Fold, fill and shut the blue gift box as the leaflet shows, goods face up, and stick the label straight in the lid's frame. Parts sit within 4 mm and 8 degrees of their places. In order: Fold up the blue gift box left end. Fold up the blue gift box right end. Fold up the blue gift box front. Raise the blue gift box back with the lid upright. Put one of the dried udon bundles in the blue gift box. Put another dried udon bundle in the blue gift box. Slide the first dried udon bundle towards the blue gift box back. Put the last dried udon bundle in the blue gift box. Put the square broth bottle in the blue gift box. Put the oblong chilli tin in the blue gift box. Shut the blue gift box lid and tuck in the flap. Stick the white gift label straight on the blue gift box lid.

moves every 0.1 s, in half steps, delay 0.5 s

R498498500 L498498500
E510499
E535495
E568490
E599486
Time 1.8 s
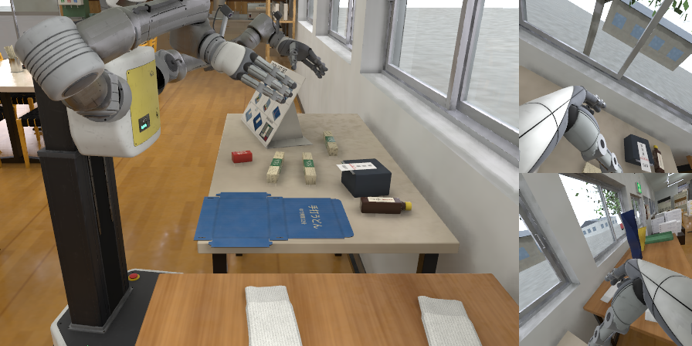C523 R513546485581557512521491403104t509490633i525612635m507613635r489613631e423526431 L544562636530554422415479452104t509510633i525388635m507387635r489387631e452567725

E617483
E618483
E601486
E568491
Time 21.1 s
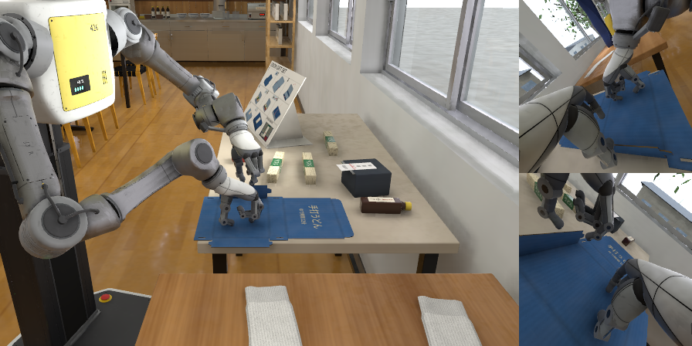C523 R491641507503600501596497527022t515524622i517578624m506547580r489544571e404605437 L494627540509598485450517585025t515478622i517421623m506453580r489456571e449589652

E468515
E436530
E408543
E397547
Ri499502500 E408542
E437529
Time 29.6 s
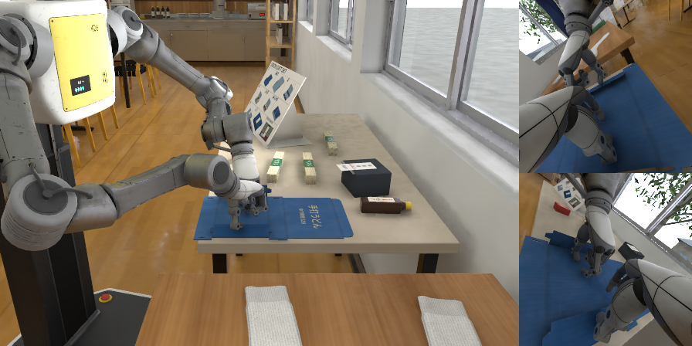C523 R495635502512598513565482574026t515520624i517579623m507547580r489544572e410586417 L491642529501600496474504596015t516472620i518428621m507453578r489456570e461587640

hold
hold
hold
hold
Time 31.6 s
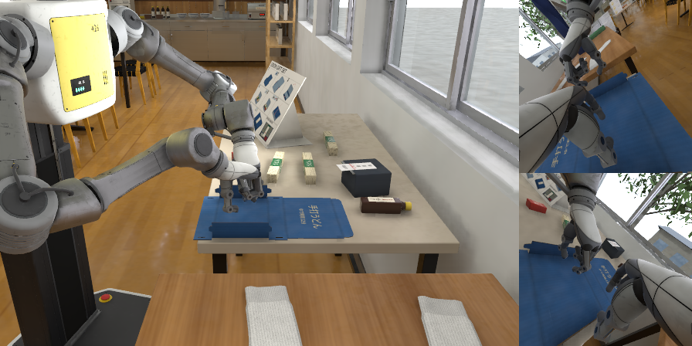C523 R493621495516598508581482556024t515522623i517579623m507547580r489544572e403587414 L492631528502600494477506597022t515476622i517423623m507453580r489457571e466581641

R428536567510558501500e452568639 L519506470508510499500
R440540566507552507500 L523516470506512501500
R453544554501546514500 L522526474502512504500
R469546537497538516500 L515534483501512506500
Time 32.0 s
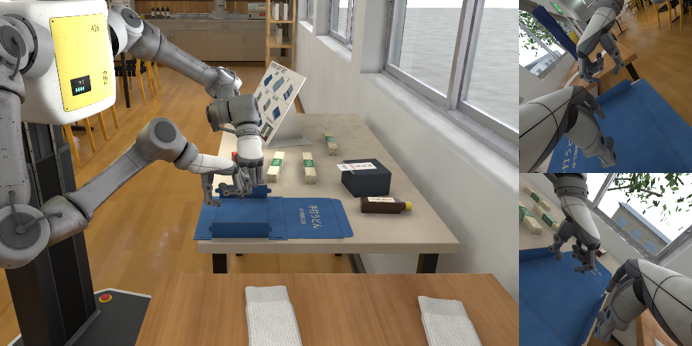C523 R483619495526597501596474514024t515522623i517579623m507547580r489544572e389606429 L494626524504600493484508598022t515476622i517422623m507453580r489457571e470578638

R482542520497530512500 L509536489500510504500
R489528509499518508500 L503524494500506502500
L498510496
R496502500
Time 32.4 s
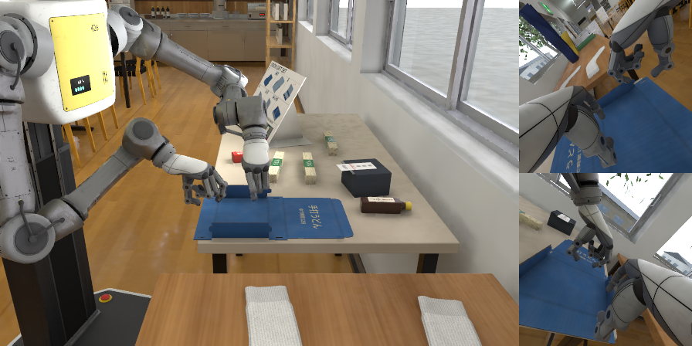C523 R469626506525597498593475472024t515522623i517579623m507547580r489544572e378621457 L499628518504600496491504600022t515476622i517422623m507453580r489457571e476575630

R498500500498500500500 L498500500500500500500
hold
hold
hold
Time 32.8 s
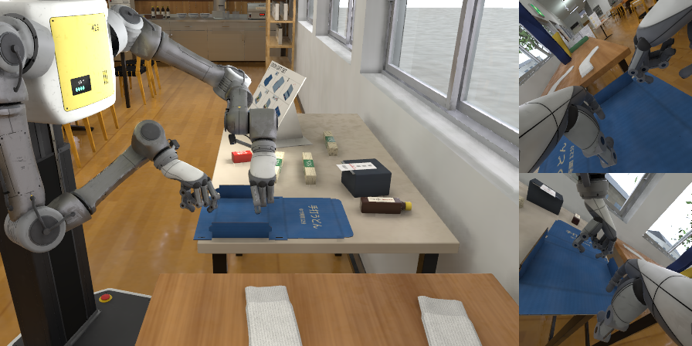C523 R464634511516598492586482452024t515522623i517579623m507547580r489544572e376624472 L501635515500600497498503600022t515476622i517422623m507453580r489457571e478575625

R500506498 L496506498
R502514496 L496516498500502500500
R502518496500502500500e499500490 L498522498
R500520498e499500492 L498524498
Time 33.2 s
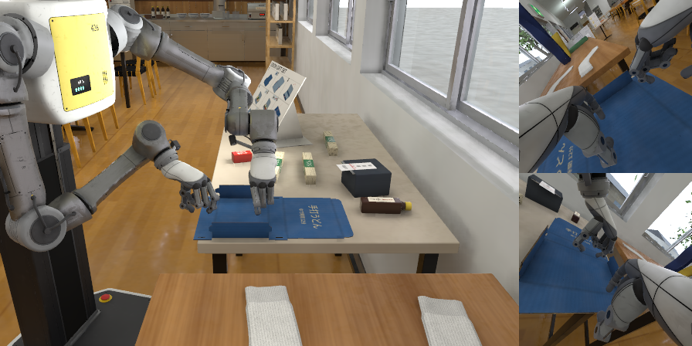C523 R464635511515598491586483452024t515522623i517579623m507547580r489544572e376624473 L501635515500600497499503600022t515476622i517422623m507453580r489457571e478575625

R498520500e495500494 L498524498
R498518500e495500494 L498522500
R506512499 L498516500
R516504499
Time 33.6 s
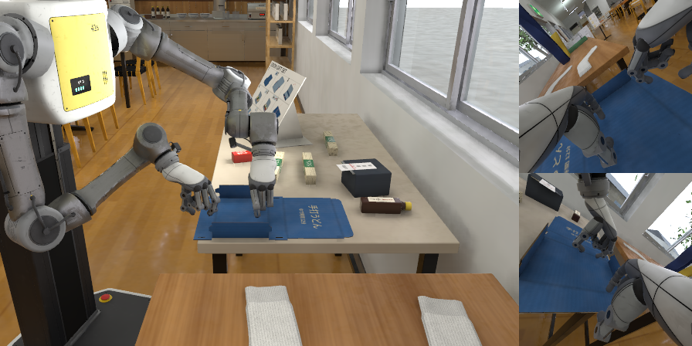C523 R465637511515598491586483452024t515522623i517579623m507547580r489544572e375624472 L501638515500600497499503600022t515476622i517422623m507453580r489457571e478576625

R520500500
R516496501 Li500500501
R510490499 Lt500500502
R506486499t501504499 Lt500500503
